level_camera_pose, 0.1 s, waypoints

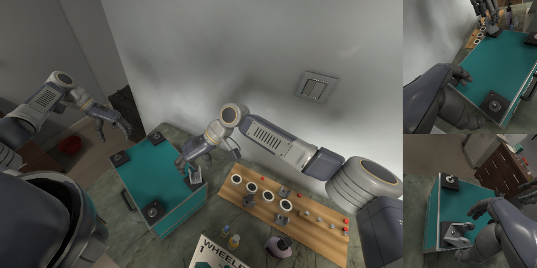R -20 522 321, -1 100 -1, -98 -1 -19, 71, tips 15 4 125, 23 90 126, 6 90 126, -10 41 66, -21 39 60. L -326 507 445, 4 97 -26, -99 0 -17, 72, tips 15 -3 125, 24 -90 125, 7 -90 125, -10 -40 66, -22 -39 59. Base. Camera 780, 0 74 68, 100 0 0
R495631330499600499402499481071t500500500i500500500m500500500r500500500l500500500 L418627361504597474401500483072t500500500i500500500m500500500r500500500l500500500 B500500500

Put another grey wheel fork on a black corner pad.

R505624337499600499401500515072r500500499l500500499 L419627361504597475401500484072
